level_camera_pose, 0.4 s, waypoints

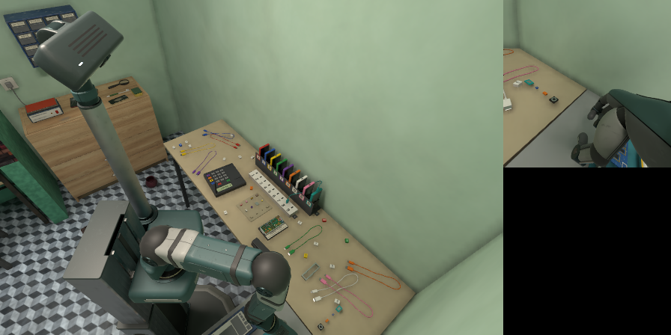R 169 1174 239, 26 93 24, 70 -1 -71, 18, tips 17 24 106, 17 70 108, 6 43 74. Base. Camera 1249, 1 73 69, 100 -1 0
R542794310526593524570499429018t500500500i500500500m500500500 B500500500

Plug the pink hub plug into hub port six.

R570802338544579544572499430018i499500500
